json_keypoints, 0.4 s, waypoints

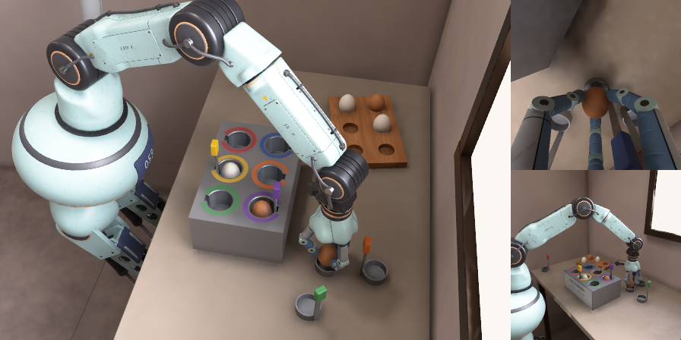R 524 -273 58, -1 1 -100, 100 0 -1, 36, tips 0 -27 146, 23 13 147, -22 12 146. Base. Camera 446 -960 1088, -7 66 -75, 99 10 -1
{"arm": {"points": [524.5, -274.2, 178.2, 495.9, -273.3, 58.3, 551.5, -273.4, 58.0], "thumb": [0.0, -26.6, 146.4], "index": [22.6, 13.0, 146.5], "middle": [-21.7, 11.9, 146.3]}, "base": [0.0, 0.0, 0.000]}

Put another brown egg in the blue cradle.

{"arm": {"points": [524.1, -274.1, 159.8, 503.3, -273.3, 39.9, 544.1, -273.4, 39.8], "thumb": [0.0, -16.9, 142.8], "index": [9.6, 4.0, 140.5], "middle": [-8.7, 5.9, 141.3]}, "base": [-0.1, -0.1, 0.000]}
